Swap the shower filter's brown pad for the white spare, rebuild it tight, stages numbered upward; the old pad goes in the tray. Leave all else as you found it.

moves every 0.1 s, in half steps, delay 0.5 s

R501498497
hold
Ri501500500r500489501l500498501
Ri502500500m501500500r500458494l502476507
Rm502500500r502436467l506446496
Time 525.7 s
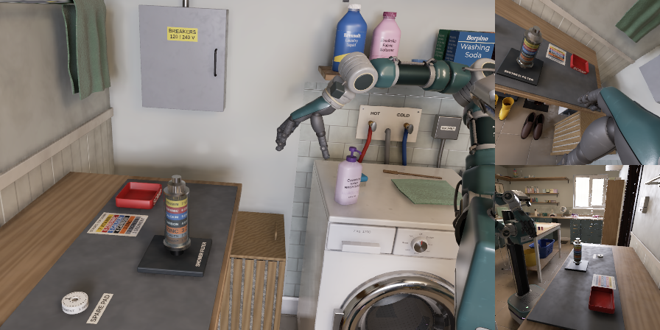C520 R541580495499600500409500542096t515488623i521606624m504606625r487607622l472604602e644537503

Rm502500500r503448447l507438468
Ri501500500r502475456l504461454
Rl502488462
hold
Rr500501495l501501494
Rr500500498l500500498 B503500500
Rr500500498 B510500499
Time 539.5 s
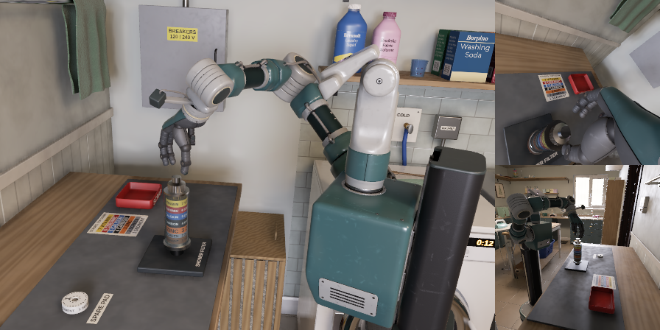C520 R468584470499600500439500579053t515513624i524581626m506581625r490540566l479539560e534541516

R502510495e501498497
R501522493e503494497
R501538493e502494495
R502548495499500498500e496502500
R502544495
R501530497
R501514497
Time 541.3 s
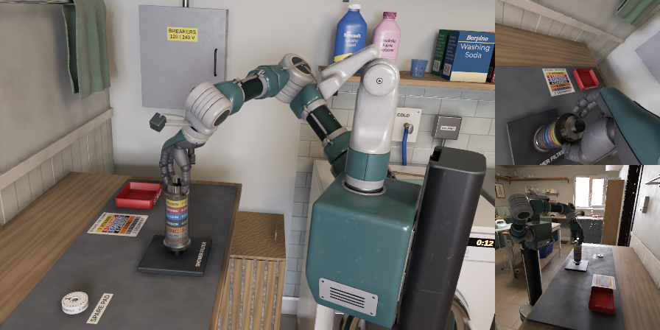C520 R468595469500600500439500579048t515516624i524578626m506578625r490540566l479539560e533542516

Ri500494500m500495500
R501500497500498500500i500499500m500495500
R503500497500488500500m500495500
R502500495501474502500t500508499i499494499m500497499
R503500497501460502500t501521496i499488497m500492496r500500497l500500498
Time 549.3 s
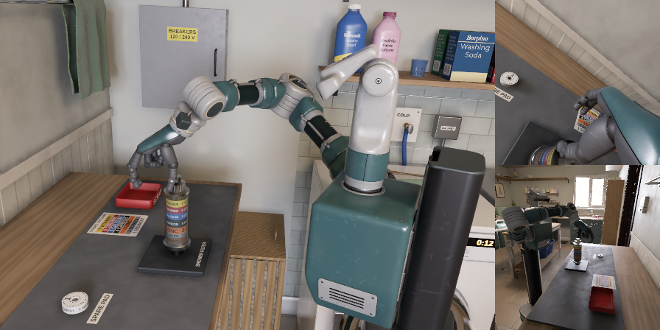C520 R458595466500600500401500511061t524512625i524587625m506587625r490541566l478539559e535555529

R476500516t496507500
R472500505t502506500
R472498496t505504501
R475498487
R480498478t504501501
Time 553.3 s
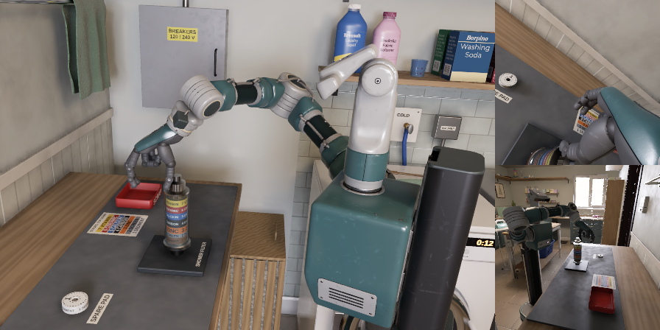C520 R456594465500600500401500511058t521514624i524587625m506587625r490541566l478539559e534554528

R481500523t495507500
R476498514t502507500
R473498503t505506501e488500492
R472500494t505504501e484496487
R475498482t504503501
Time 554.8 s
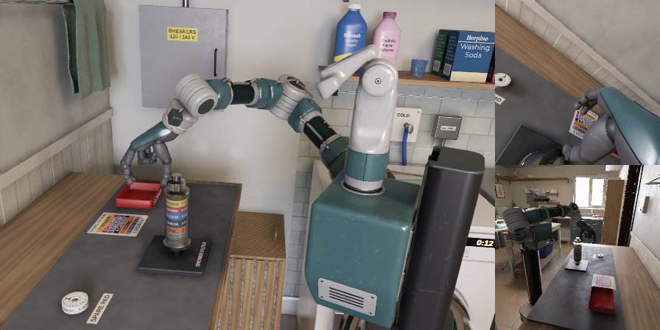C520 R453594468500600500401500511058t516514624i524587625m506587625r490541566l478539559e533555528

R515502526t490499500
R520500511t492504500e522498512
R528498495t495507500
R533498486t500506500
R528498488t502505500
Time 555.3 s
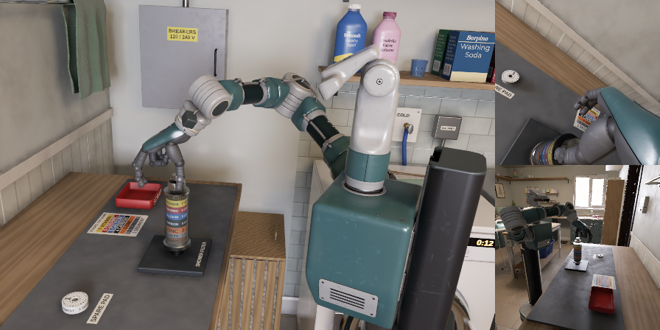C520 R460594467500600500401500511072t523501624i524587625m506587625r490541566l478539559e537555530

Rt503503500
R505500496
hold
hold
Rt500505500i500496500m500497500
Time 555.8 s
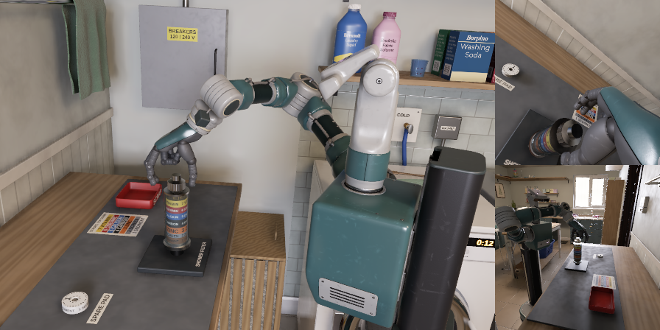C520 R466594470500600500401500511069t512503624i524587625m506587625r490541566l478539559e542555533

Rt500506500i500494500m500495500
Rt500506501
Rt500505501i500495501m500495500
Rt500505500i500495500m500495500
Ri500495500m500495500
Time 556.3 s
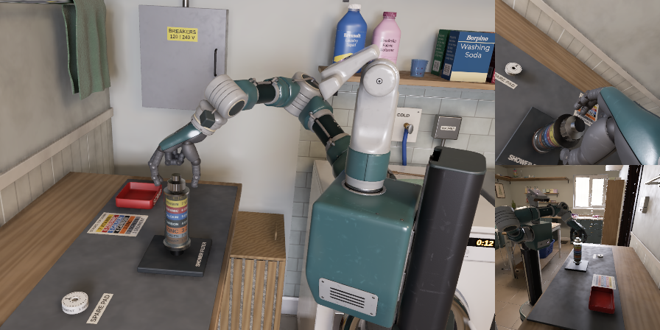C520 R468594469500600500401500511066t515506624i524587625m506587625r490541566l478539559e543554533

Rt500504500i500495500m500495500
Rt500504500i500495500m500495500
Rt500504500i500495500m500495500
Rt500504500i500494500m500495500
Rt500504500i500495500m500495500
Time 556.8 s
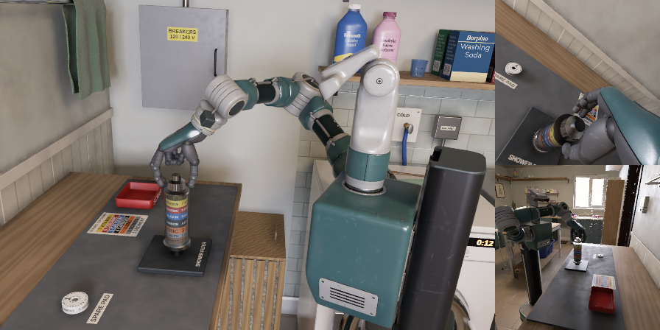C520 R468594469500600500401500511050t515515624i523579626m506579626r490541566l478539559e543554533

Rt500504500i500495500m500495500
Rt500499500i500499500m500495500
Rt500499500m500495500
Rt500506499i500496499m500498499r500500499
Rt501515497i499493498m500496498r500500497l501500498
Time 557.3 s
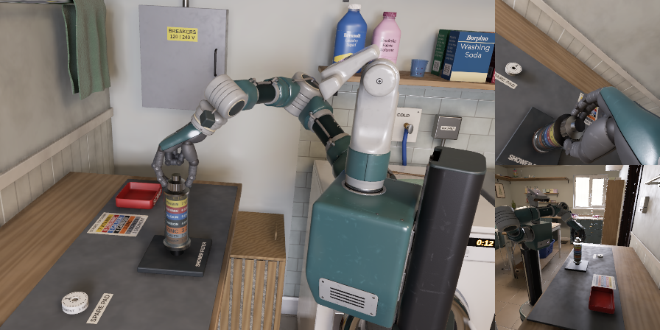C520 R468594469500600500401500511036t515520624i523571626m506572625r490541566l478539559e543554533

R503500497502498499500
R501498497500490500500t501514497i499493498m500495498r500500497l501501497
R501496497500482500500t501514497i499492498m500494498r500500497
R501494497500472500500r500500497l500500498
R501492497500466500500t501515497r500500497l500500498
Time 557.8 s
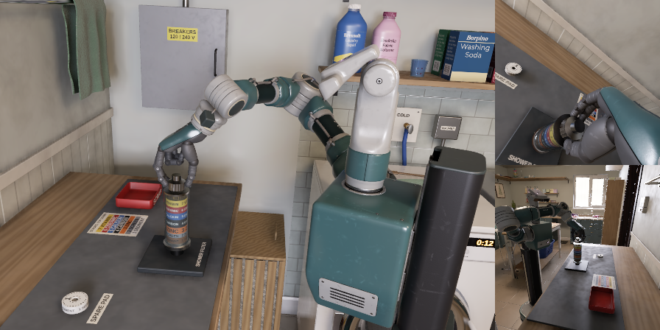C520 R468594469500600500401500511032t515521624i524568625m506567625r490541565l478539559e543554533

R501494497500468500500r500500497l500500498
R501496497500476500500i499491498l500501498
R501498497500488500500t502516496m500493497r500501497l500501498
Rl500501498
Rl500501498
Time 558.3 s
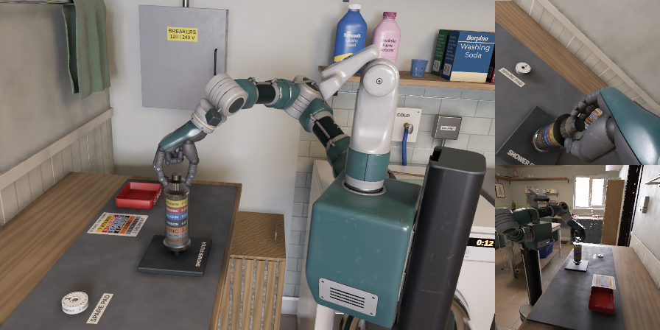C520 R468593469500600500400500496031t515522624i524569625m506567625r490540561l479540555e543557535

Ri499490498r499501499
R500494496
R500482496r500501499
R501472491t501517497r500501499
R500470470e490476482
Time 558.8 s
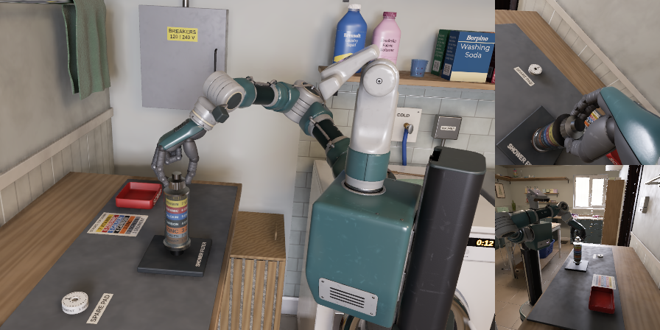C520 R468593469500600500402500481031t515523624i524569625m506567625r490541557l478541552e544560537

R497482445500502500500t501519495i498490497m500493497
R494510418500506500500t502520495i498489497m500492497
R494540407500508500500
R496568413500508500500
R496586428500508500500e447502461
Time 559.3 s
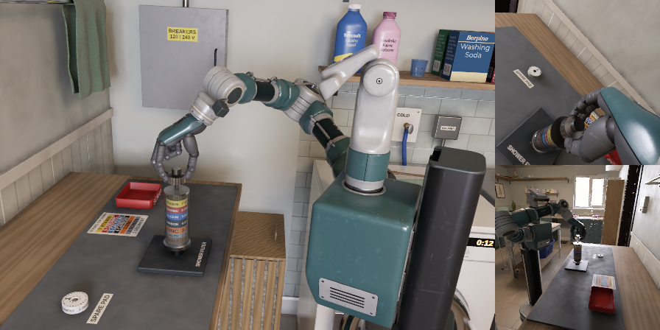C520 R468589468500600500402500482031t515522624i524568626m506567625r490542556l478542551e544559536

R498600444500508500500e449514467
R499606457500510500500e452524472
R500610468500510500500e454536478
R501608476500508500500e456544482
R502598484500506500500e463544489
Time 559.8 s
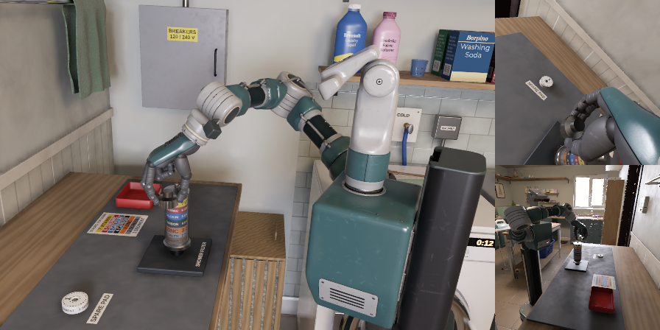C520 R466598448500600500401500487030t515523624i524569625m506567625r490543556l478542551e532554526

R501582493e473540492
R501558497501502502500
R501536497
R501516497
hold
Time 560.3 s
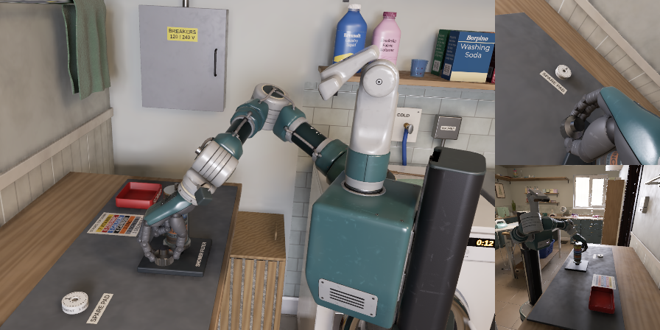C520 R466628439501600500400501495030t515523624i524569625m506567625r490543556l478542551e518563518

hold
hold
hold
hold
R499498498
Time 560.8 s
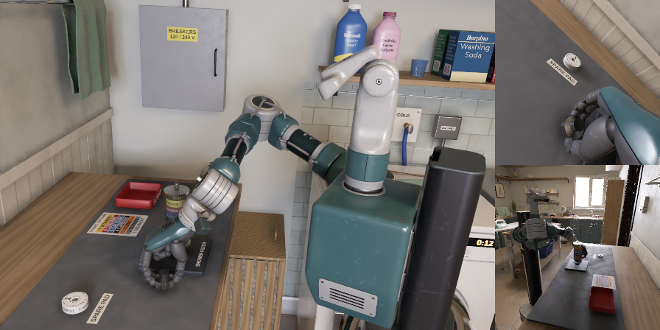C520 R466637439500600500400500496030t515523624i524569625m506567625r490543556l478542551e515568517

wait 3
R501502497
R501504497
R501508497
R501508497
R501510497
R501508497
R501508497
R501498497
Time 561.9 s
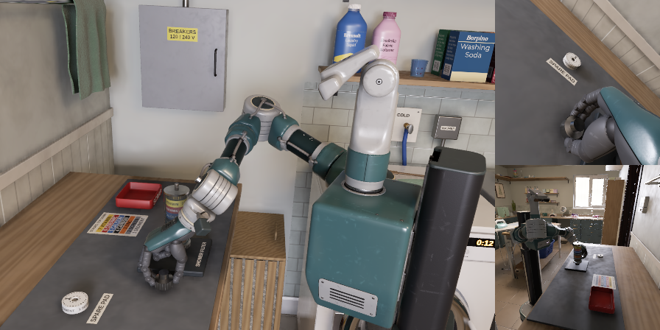C520 R465638439500600500400500496030t515523624i524569625m506567625r490543556l478542551e515568517

hold
hold
R501500497m500493498
hold
R501500497
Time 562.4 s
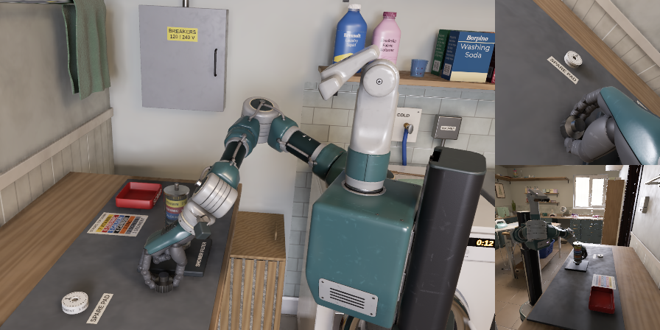C520 R465639440500600500400500496030t515523624i524569625m506567625r490543556l478542551e515569517

Rt502515497i499491498m500494499
Rt500505499i500497499m500498499
Rt500499500i500501500m500501500
Rt500499500i500501500m500502500
Rt500499500i500502500m500502500
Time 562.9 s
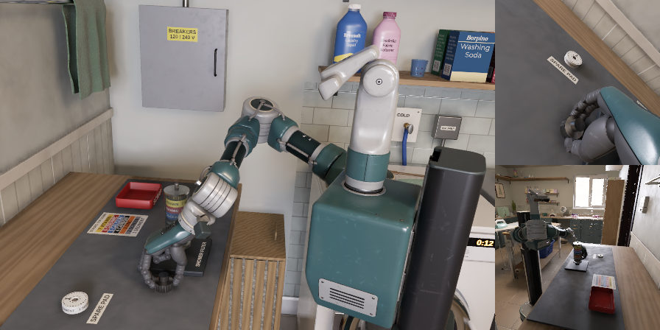C520 R465639440500600500400500496030t515523624i524569625m506567625r490543556l478542551e515569517

Rt500498500i500502500m500502500
Rt500495500i499506500m500506500r500499501l500499501
Rt500490500i499511500m500512500r500497503l500500503
Rt500486500i500515500m500516500r500498506l500499504
R501500497t500488500i500514500m500515500r500499504l501497504
Rr500500503l501498505
